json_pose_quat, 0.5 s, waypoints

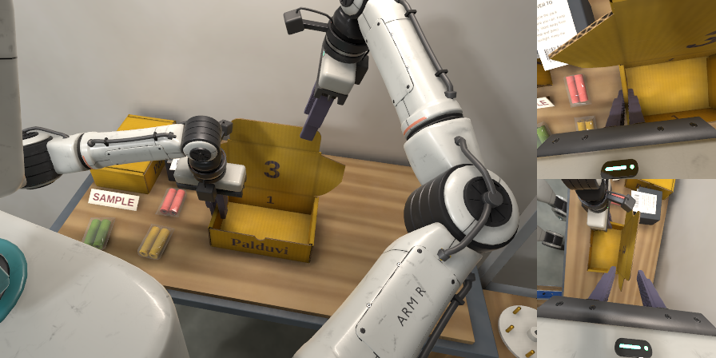R 592 -133 1095, 14 24 -96, 96 19 19, 50. L 508 25 855, 21 4 -98, 20 -98 0, 9. Base. Camera 22 -256 1517, 67 23 -71, 36 -93 4
{"right": {"position": [0.592, -0.133, 1.095], "rotation": [0.018, -0.620, -0.772, -0.138], "gripper": 0.050}, "left": {"position": [0.508, 0.025, 0.855], "rotation": [0.009, -0.989, -0.099, -0.108], "gripper": 0.009}, "base": [0.000, 0.000, 0.000]}

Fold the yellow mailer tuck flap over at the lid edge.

{"right": {"position": [0.597, -0.126, 1.067], "rotation": [0.023, -0.621, -0.772, -0.135]}, "left": {"position": [0.508, 0.025, 0.854], "rotation": [0.010, -0.989, -0.099, -0.107], "gripper": 0.006}}
